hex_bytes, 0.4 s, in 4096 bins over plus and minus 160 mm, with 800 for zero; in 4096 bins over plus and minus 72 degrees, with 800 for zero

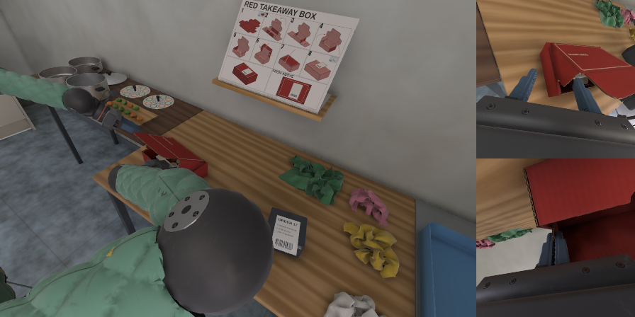R -160 579 565, 60 45 66, -73 -3 68, 2. L -362 528 730, 76 63 15, 40 -28 -87, 64. Base. Camera 1475, 5 66 75, 100 -8 0

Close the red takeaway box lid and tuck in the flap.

8037F480B800800800FFFA557C3A255CD7398524247FF7FF801
